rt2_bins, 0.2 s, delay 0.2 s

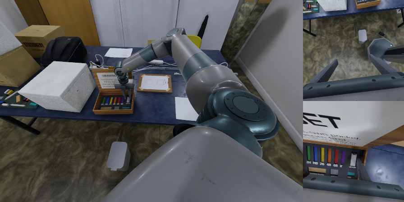R 632 -314 791, 0 0 -100, -69 -72 0, 27. L 373 415 1113, 21 -22 -95, -71 -70 0, 128. Base. Head -45 52. Camera 109 -52 1451, 44 -44 -79, -70 -71 0

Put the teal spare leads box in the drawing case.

0 118 147 170 128 129 67 207 128 128 128 128 128 128 0 128 128 128 128 128
